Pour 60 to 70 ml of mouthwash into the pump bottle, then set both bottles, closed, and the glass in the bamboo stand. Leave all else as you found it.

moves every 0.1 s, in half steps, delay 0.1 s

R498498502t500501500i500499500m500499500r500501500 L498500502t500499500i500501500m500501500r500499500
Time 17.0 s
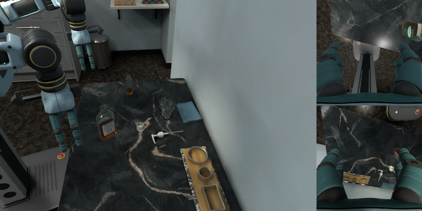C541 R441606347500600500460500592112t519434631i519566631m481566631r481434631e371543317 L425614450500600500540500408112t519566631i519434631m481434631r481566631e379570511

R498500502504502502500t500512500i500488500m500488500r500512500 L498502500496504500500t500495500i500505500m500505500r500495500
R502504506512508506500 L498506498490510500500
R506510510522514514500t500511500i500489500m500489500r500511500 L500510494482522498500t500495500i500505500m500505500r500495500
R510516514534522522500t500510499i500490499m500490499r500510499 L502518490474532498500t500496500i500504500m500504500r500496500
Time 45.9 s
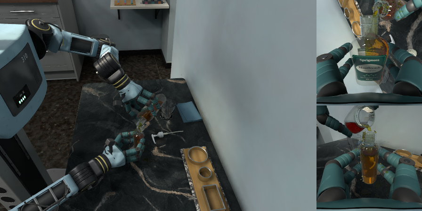C541 R484655376571505570570500429030t519477631i519524631m481524631r481477631e387643287 L493636394561577481430564532065t519541631i519459631m481460631r481541631e440615476

hold
hold
hold
hold
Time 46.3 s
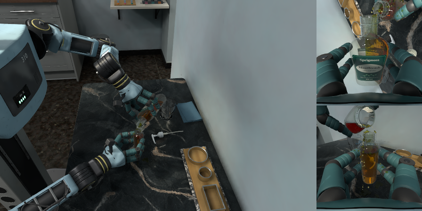C541 R484655376571505570570500429030t519477631i519524631m481524631r481477631e387643287 L493636394561577481430564532065t519541631i519459631m481460631r481541631e440615476

L498496500502500498500
hold
hold
hold
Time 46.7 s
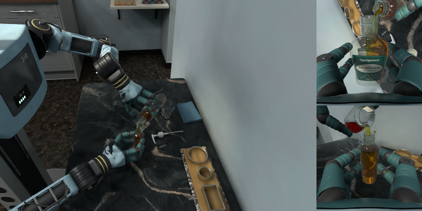C541 R484655376571505570570500429030t519477631i519524631m481524631r481477631e387643287 L493635394562576481431564533065t519541631i519459631m481460631r481541631e440615476

hold
L496498500502500500500
hold
L498502500496500502500
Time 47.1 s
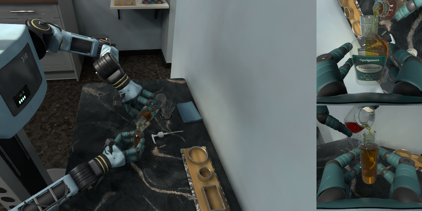C541 R484655376571505570570500429030t519477631i519524631m481524631r481477631e387643287 L493635394562576482431564533065t519541631i519459631m481460631r481541631e440615475

L500506502490500504500
L500510504482500508500
L500512506478500510500e476518520
L498514504474500512500e472520522
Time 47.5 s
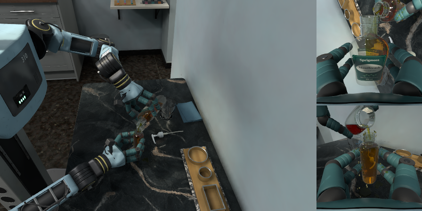C541 R484655376571505570570500429030t519477631i519524631m481524631r481477631e387643287 L493637394559577476428564529065t519541631i519459631m481460631r481541631e439615477

L500514504472500512500
L500514502472498512500
L498512502474500512500
L498510502478500510500
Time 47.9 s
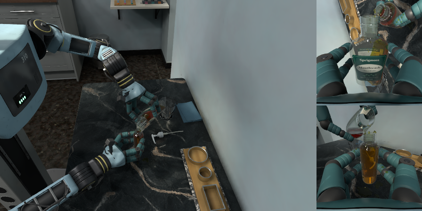C541 R483655376571505570570500429030t519477631i519524631m481524631r481477631e387643287 L493640394553576463423562518065t519541631i519459631m481460631r481541631e434618481

L498506502482500508500
hold
L498500500494500502500
hold
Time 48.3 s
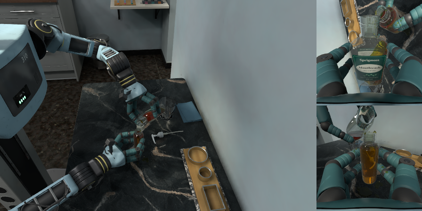C541 R484655376571505570570500429030t519477631i519524631m481524631r481477631e387643287 L493641394550575456420560512065t519541631i519459631m481460631r481541631e430620484

hold
hold
hold
hold
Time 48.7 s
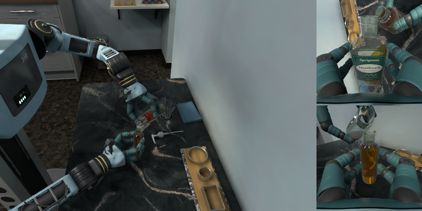C541 R484655376571505570570500429030t519477631i519524631m481524631r481477631e387643287 L493641394549575455420559511065t519541631i519459631m481460631r481541631e430620484

L496498498
hold
hold
hold
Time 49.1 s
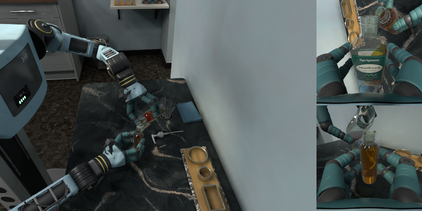C541 R484655376571505570570500429030t519477631i519524631m481524631r481477631e387643287 L493641394549575455420559511065t519541631i519459631m481460631r481541631e430620484

hold
hold
hold
hold
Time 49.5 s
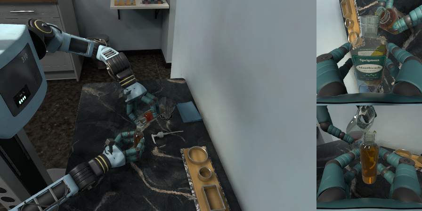C541 R484655376571505570570500429030t519477631i519524631m481524631r481477631e387643287 L493641394549575455420559511065t519541631i519459631m481460631r481541631e430620484

hold
hold
hold
hold
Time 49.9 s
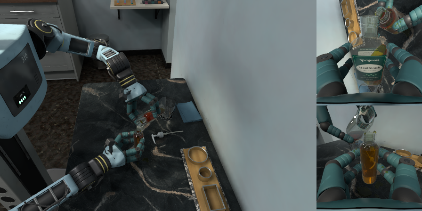C541 R484655376571505570570500429030t519477631i519524631m481524631r481477631e387643287 L493641394549575455420559511065t519541631i519459631m481460631r481541631e430620484

hold
hold
hold
hold
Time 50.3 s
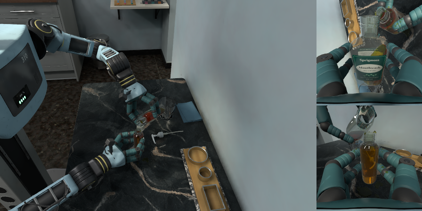C541 R484655376571505570570500429030t519477631i519524631m481524631r481477631e387643287 L493641394549575455420559511065t519541631i519459631m481460631r481541631e430620484

L500500504494500502500
R498498498 L502504508486500506500
R496500492 L504506516476500512500
R494500484500500498500 L502510520466500516500
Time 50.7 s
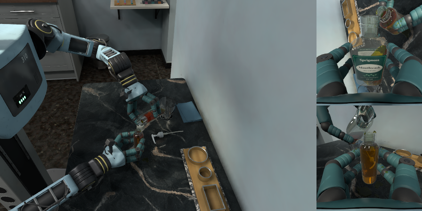C541 R483655376571505570570500429030t519477631i519524631m481524631r481477631e387643287 L493641395548573451419558508065t519541631i519459631m481460631r481541631e429620485

R492500480 L496510522456496518500
R492500480 L486510518448492520500
L472506512444484518500
L460504506442478514500
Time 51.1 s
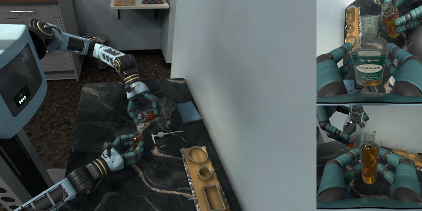C541 R483655372571504570570499429030t519477631i519524631m481524631r481477631e388640283 L492643398541563434413548491065t519541631i519459631m481460631r481541631e421620491

L452504500442476514500
L450506496442476514500
L450506494444476514500
L450504494444474514500
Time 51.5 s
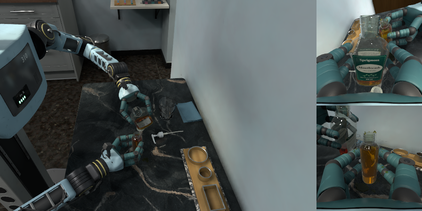C541 R482655372571504570570499429030t519477631i519524631m481524631r481477631e388640282 L484644398547540422412531463065t519541631i519459631m481460631r481541631e408622497

L448504494442474514500
L446504490444480512500
L448504486458496510500
L454510492476510506500e560414538
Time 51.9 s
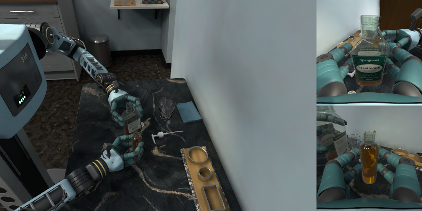C541 R482655372571504570570499429030t519477631i519524631m481524631r481477631e388640282 L475644396556517419417507444065t519541631i519459631m481460631r481541631e395625498

L462514504490518504500e576398536
L458516508494526502500
L444516502496542502500
L434522496500554502500
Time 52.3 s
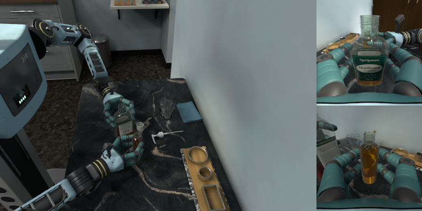C541 R483655372571504570570499429030t519477631i519524631m481524631r481477631e388639282 L468646396546510412411501454065t519541631i519459631m481460631r481541631e405611504

L432526494502560500500e562450492
L442528496504554500500e562458486
L458532498504540500500e556472482
L474536500504526500500e544486482
